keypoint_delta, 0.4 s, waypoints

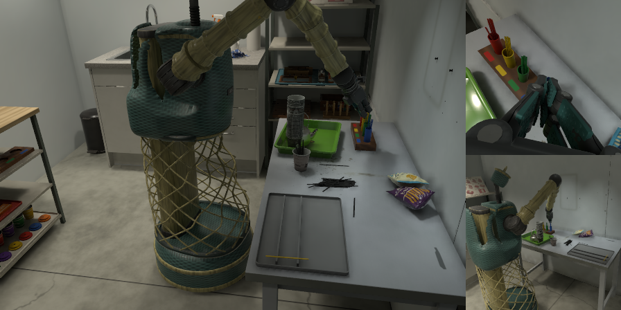R 557 593 1572, 57 79 23, 38 -1 -92, 3. Base. Camera 778, -2 45 89, 100 4 0

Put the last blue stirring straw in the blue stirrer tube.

R499552498499499505503500497 B500500500
